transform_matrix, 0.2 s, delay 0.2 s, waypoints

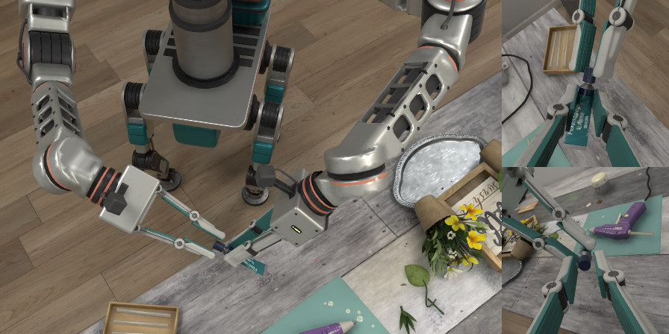R 742 194 167, 16 90 -41, 90 -30 -31, 23. L 744 243 159, 26 -62 -74, -94 0 -34, 20. Camera 1121 341 1042, -52 -10 -85, -18 98 -1
right matrix: 0.397 0.904 0.161 0.742 0.319 -0.300 0.899 0.194 0.861 -0.305 -0.407 0.167; gripper: 0.023
left matrix: -0.212 -0.941 0.263 0.744 -0.787 0.005 -0.617 0.243 0.580 -0.338 -0.741 0.159; gripper: 0.020

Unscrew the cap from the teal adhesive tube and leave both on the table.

right matrix: 0.409 0.898 0.162 0.741 0.315 -0.305 0.899 0.195 0.857 -0.317 -0.407 0.168; gripper: 0.010
left matrix: -0.212 -0.941 0.264 0.744 -0.787 0.004 -0.617 0.244 0.580 -0.339 -0.741 0.159; gripper: 0.015
